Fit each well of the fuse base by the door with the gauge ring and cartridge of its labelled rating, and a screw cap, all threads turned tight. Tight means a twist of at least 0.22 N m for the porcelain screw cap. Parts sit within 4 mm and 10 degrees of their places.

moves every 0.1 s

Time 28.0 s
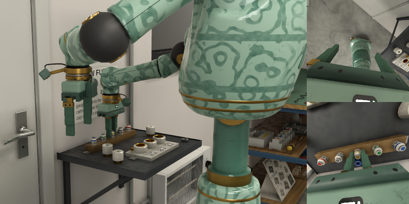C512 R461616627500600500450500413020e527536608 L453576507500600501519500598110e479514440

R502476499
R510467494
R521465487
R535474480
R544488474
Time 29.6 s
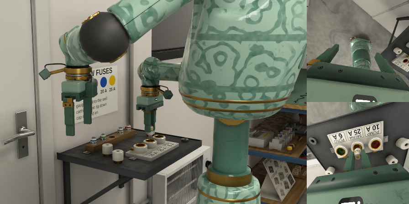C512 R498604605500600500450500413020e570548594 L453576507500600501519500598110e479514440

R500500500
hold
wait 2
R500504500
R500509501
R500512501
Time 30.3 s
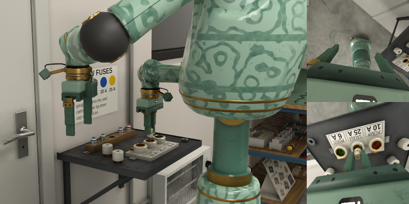C512 R498607605500600500450500413020e570547595 L453576507500600501519500598110e479514440

R500513500
R500513499
R500512500
R500510500
R501510500
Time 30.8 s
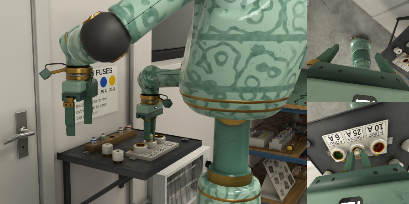C512 R498612605500600500450500413020e569547596 L453576507499600501519499598110e479514440

R501510500
hold
R501505500
R501501500500500500510
R501500500
hold
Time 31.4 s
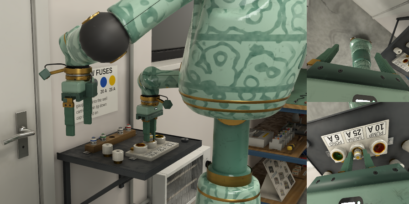C512 R498613605500600500450500413030e569547596 L453576508500600501519500598110e479514440

hold
hold
hold
hold
R500489500
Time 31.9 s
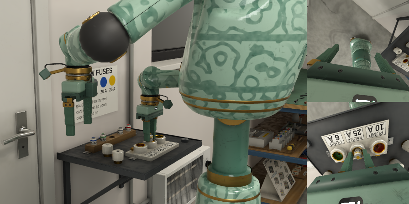C512 R498613605500600500450500413030e569547596 L453576507500600501519500598110e479514440

R497479501500500500508
R482478504
R465483507
R453490510
R448496512
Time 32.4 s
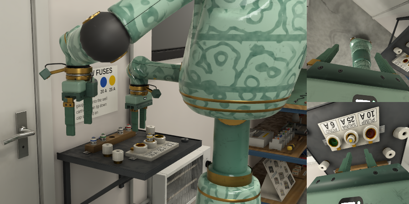C512 R485604608500600500450500413038e557548596 L453576507499600501519500598110e479514440

R448499513
R449500512
R451501511
R456503510
R469507508
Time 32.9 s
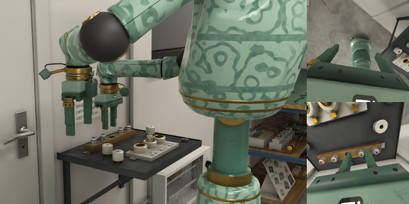C512 R461604613500600500450500413038e529540601 L453576507499600501519500598110e479514440

R483509505
R494508502
R499505500
hold
hold
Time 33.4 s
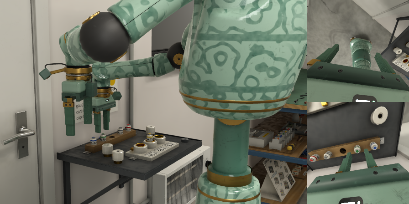C512 R454608615500600500450500413038e523536602 L453576507500600501519500598110e479514440

hold
hold
R501500500
hold
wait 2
R501505500
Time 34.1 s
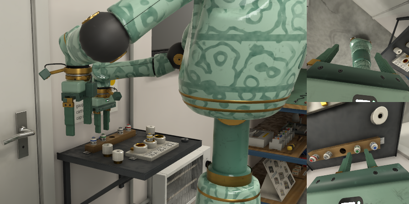C512 R454608615500600500450500413038e524537602 L453576507500600501519500598110e479514440

R502510500
R502513500
R501514500
R501512500
R501508500
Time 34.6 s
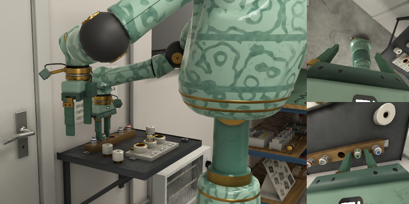C512 R455615615500600501450500413038e522535602 L453576507500600501519500598110e479514440

R500504500
R500502500500500500474
hold
hold
hold
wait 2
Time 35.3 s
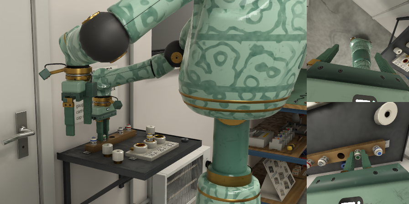C512 R455616615500600501450500413020e521535602 L453576507500600501519500598110e479514440

R500489500
R502477500
R510467500
R522465501e530515500
R537475503
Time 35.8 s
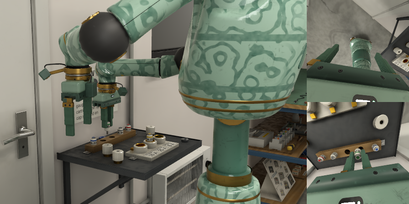C512 R460602615499600501450500413020e530540602 L453576507500600501519499598110e479514440

R549487504
R554496504
R555499504
R556500504
R555501504
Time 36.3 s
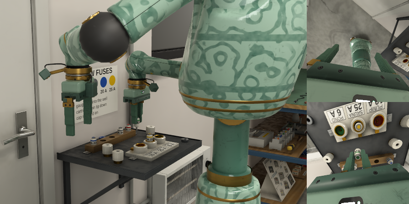C512 R488600617499600500450500413020e557547601 L453576507500600501519499598110e479514440

R552502504
R547504503
R533507502
R519509501
R508507501
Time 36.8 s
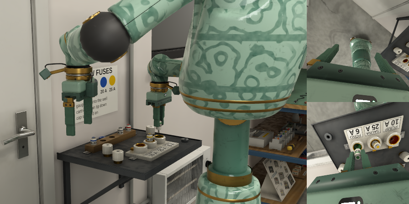C512 R506604619500600500450500413020e576546600 L453576507500600501519500598110e479514440

R502505500
hold
R501501500
hold
hold
hold
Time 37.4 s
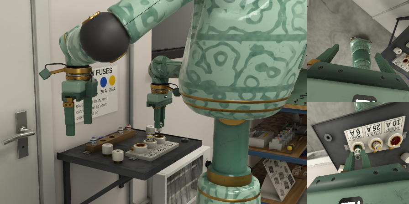C512 R506605619500600500450500413020e577545601 L453576507500600501519500598110e479514440

R500504500
R500509500
R499512500
R500512500
R500512500
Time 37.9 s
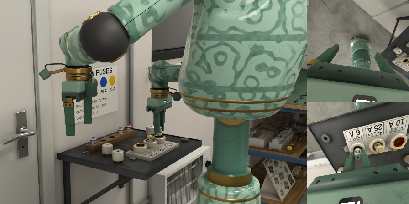C512 R506609619500600500450500413020e576545601 L453576507500600501519500598110e479514440

R500512499
R500510499
R501510499
R501509500
R501508500
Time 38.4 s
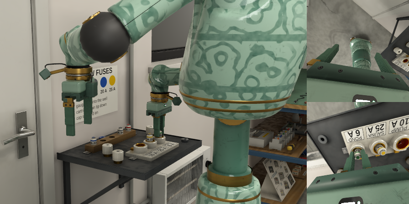C512 R506613619500600500450500413020e576545602 L453576507499600501519499598110e479514440

R501504500
R501501500500500500510
R501500500
hold
hold
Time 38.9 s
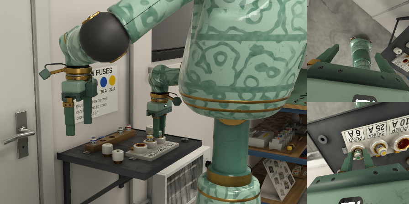C512 R506613619500600500450500413030e576545601 L453576508500600501519500598110e479514440

hold
hold
R500499500
hold
hold
R500489500
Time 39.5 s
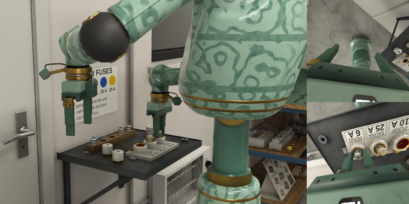C512 R506612619500600500450500413030e576545601 L453576507500600501519500598110e479514440

R498479502500500500508
R488478513
R476483525
R468490534
R464496537
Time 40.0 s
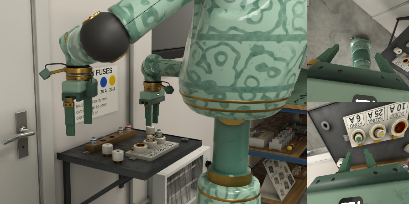C512 R498604628500600500450500413038e567545606 L453576507499600501519500598110e479514440

R463499538
R464500538500500500500
R467501535
R471503531
R479507522
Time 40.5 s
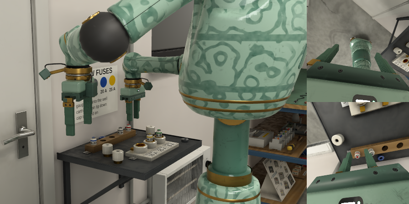C512 R479604646500600500450500413038e545539617 L453576507499600501519500598110e479514440

R488509513
R496508505
R500505502
R500502500
hold
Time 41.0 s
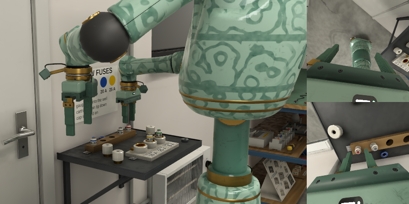C512 R476608650500600500450500413038e540537619 L453576507500600501519500598110e479514440

hold
hold
hold
R499505500
R498510501
R499514501
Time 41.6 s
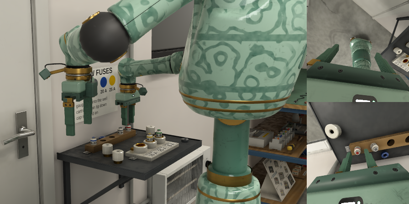C512 R475611650500600500450500413038e538536619 L453576507500600501519500598110e479514440

R500515501
R500512500
R500508500
R500505500
R500502500500500500474
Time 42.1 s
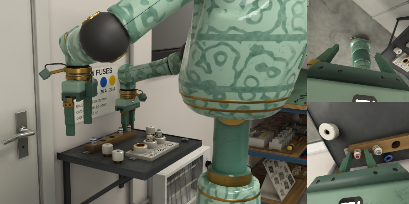C512 R475616650500600500450500413038e536535619 L453576507500600501519500598110e479514440

hold
hold
hold
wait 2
R501489500
R501478498
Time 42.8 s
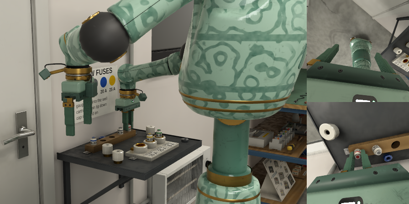C512 R475614650500600500450500413020e536536619 L453576508500600501519500598110e479514440

R502469491
R505465481
R509474467
R511487455
R512496449
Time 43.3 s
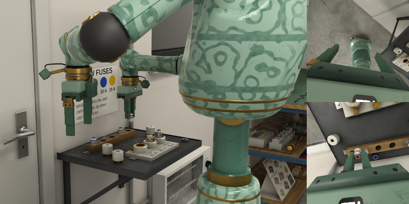C512 R478601638500600501450500413020e546542612 L453576507500600501519500598110e479514440

R513499448
R513501448
R512501448e518509473
R512500448
R512500449
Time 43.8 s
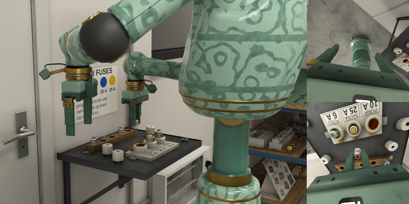C512 R485601610500600501450501413020e557548597 L453576508500600501519500598110e479514440

R511502452
R510504458
R507506470
R505509483
R502508493
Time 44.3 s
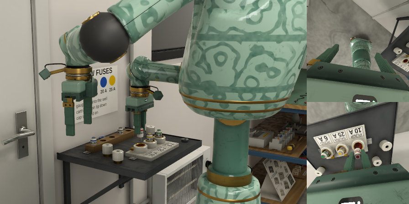C512 R490603591500600501450501413020e562549587 L453576507500600501519500598110e479514440

R501505499
hold
R500500500
R500500500
hold
hold
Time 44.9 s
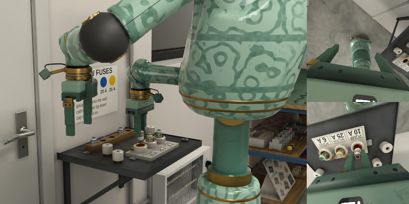C512 R490605591500600500450500413020e562549587 L453576507500600501519500598110e479514440

R500504500
R499509500
R499512500
R499512500
R500512500
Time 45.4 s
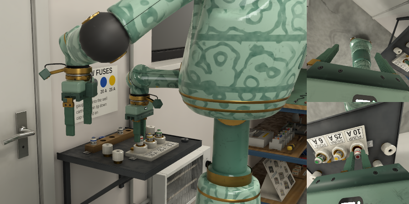C512 R489610591500600500450501413020e561549589 L453576507500600501519500598110e479514440

R500512500
R500511500
R500510500
R500509500
R500509500
R500506500
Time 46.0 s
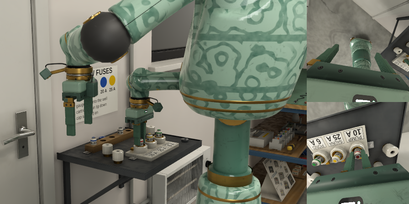C512 R489612591500600501450501413020e561549590 L453576507499600501519499598110e479514440

R500502500500501500510
R500501500
hold
hold
hold
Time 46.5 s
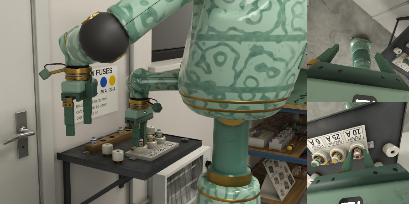C512 R489613591500600501450501414030e561549589 L453576508500600501519500598110e479514440

hold
hold
R500491500499485500500
R499482498499469500522e501498518
R491478490500456500500e491497521
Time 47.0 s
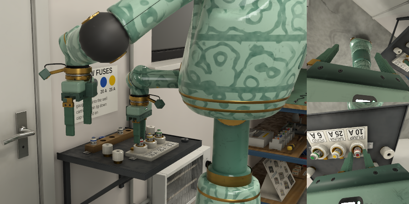C512 R489609591500600500469500405032e561548593 L453576507500600501519500598110e479514440

R482481480500447500500
R473489472500442500500
R469497468500441499500
R471503469500441499500
R476507473500442500500
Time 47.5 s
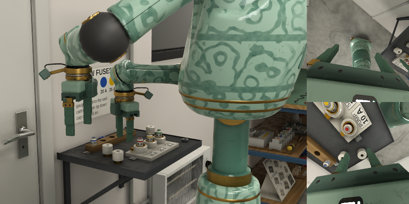C512 R476605577500600501567500425052e545545600 L453576507500600501519500598110e479514440

R485511483499442500500
R493512492499445500500
R497509498499465500500
R499505499
R500502499
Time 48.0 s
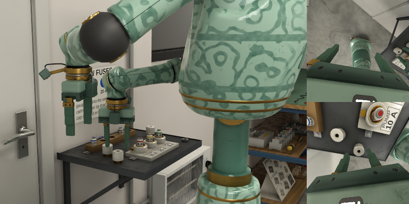C512 R472609572500600500599500490052e536542604 L453576508500600501519500598110e479514440

R501501499
R501500500500500500500
hold
hold
hold
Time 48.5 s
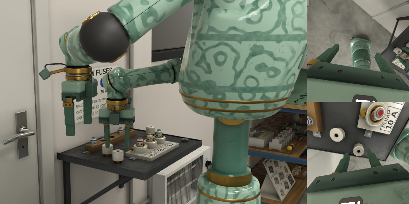C512 R472610572500600500599500490052e536542604 L453576507500600501519500598110e479514440

R501505500
R502511499
R502515499
R501516500
R500513501
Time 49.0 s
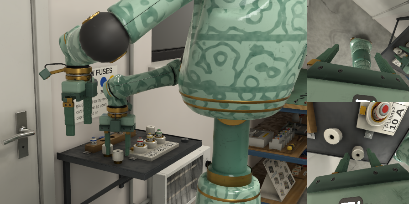C512 R473617572501600500599499490052e535542603 L453576507500600501519500598110e479514440

R500509500
R500504500
R500502500500500501472
hold
R501500500
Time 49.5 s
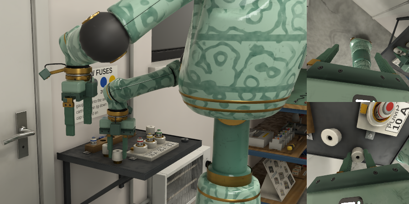C512 R472619572500600500599500490035e535542602 L453576507500600501519500598110e479514440

hold
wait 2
R500488500500486500500
R501475501500470500500
R504463504500455499500
R509457509500446499500
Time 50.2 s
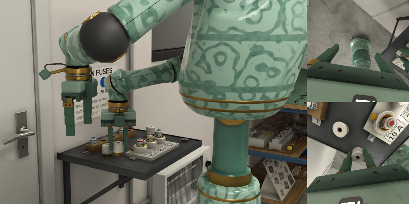C512 R473609573499600500596500528035e535540608 L453576507500600501519499598110e479514440

R518462520500442499500
R527472529500441499500
R532486534500442499500e522482543
R531497533500441499500e524482537
R524506524500441499500
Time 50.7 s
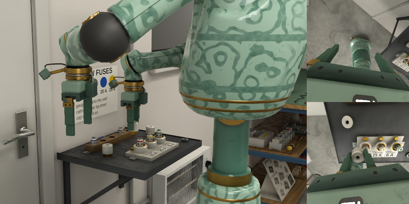C512 R486597587500600500521500598035e543531630 L453576508500600501519500598110e479514440

R514509514501445500500
R505508506500465500500
R501505502
hold
hold
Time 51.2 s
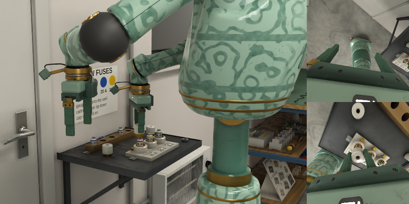C512 R490601591500600500469500595035e545528635 L453576507500600501519500598110e479514440

R501500500
hold
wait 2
R502500501
R503501502
R502505501
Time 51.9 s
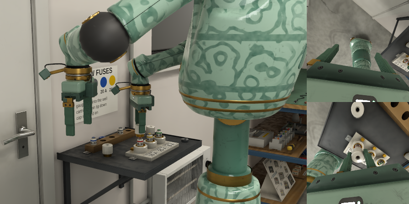C512 R490601591500600500469500595035e545528635 L453576507500600501519500598110e479514440

R501508500
R501512500
R500515500
R500515500
R501512500
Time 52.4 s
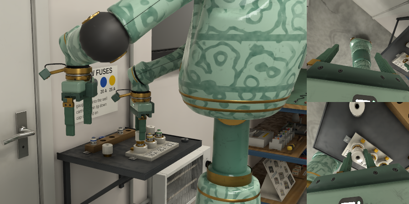C512 R490608592500600500469500595035e545530633 L453576507500600501519500598110e479514440

R501507500
R500504501501503500500
R500504501501523500500
R501504501500545500500
R501504501500557500500e512512488
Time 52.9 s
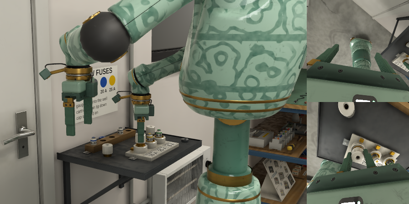C512 R491609591500600500501500600035e547531631 L453576507500600501519500598110e479514440

R501504501500560500500e513513486
R501504501500562500500e513513486
R501504501500562500500e512512485
R502504501500562500500
R502504501500562500500
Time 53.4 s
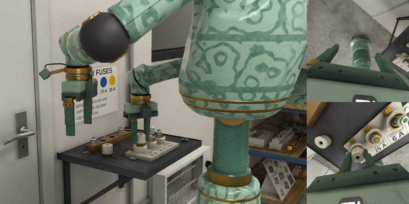C512 R490609591500600500590500544035e553537624 L453576507500600501519499598110e479514440

R502504501500562500500
R502504501500562501500
R502504500500562501500e513513474
R502504500500562500500e513513470
R502504500500562500500e512512468
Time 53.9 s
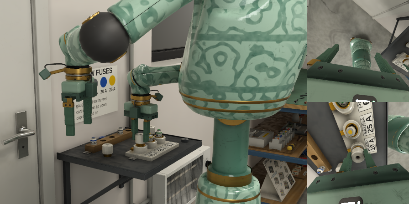C512 R490610591500600500578500438035e559544612 L453576507500600501519500598110e479514440

R502504500500561500500
R502504500500562500500
R502504500500562500500
R502505500500562500500
R502505500500562500500
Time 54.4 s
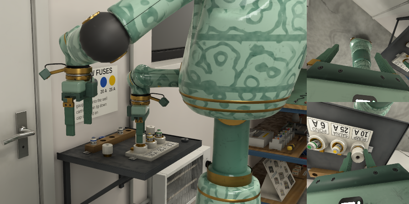C512 R490610591500600500478500402035e562548593 L453576507500600501519500598110e479514440

R502505500501562500500
R503505500501562500500e499500465
R503505501501562500500e500500481
R503505501500562500500e501500494
R503505501500562500500e501500500
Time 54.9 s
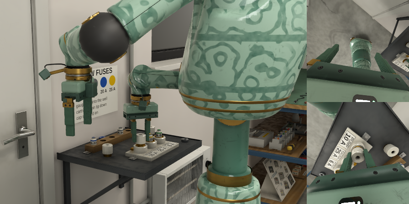C512 R490610591500600500403500477035e561549579 L453576507500600501519499598110e479515440

R502505501500560500500e501500501
R502505501500549500500e502500502
R502505501501535500510e503500505
R503505501501519500508e503500505
R502504501
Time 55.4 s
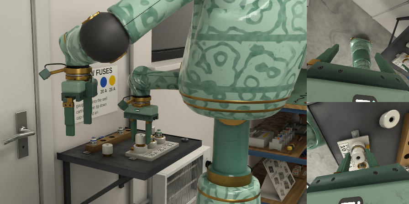C512 R491611591501600500414500550043e562549580 L453576507500600501519500598110e479514440

hold
hold
hold
hold
hold
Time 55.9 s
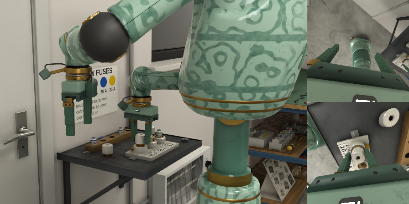C512 R491611591500600500414500551043e562549580 L453576507500600501519500598110e479514440

R500500500500477500500
R499499500500453500500
R499499501499442500500e502499541
R500500501499441499500
R500500500499440499500
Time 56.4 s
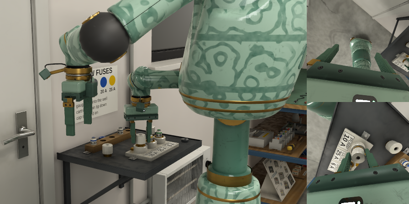C512 R490611592500600501406500466043e562548595 L453576508500600501519500598110e479514440

R499499499499439500500
R500500499500439500500
R500500500500439500500
R500500500500440499500
R500499500499440499500
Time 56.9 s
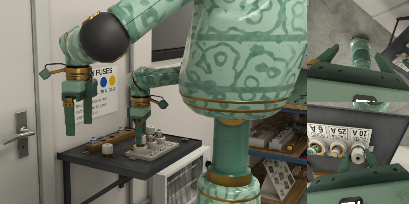C512 R490611591500600501490501401043e559544612 L453576508500600501519500598110e479514440

R500499500499439499500
R499499499500439500500
R499500499500440500500
R500500499500439500500
R500499500500439499500
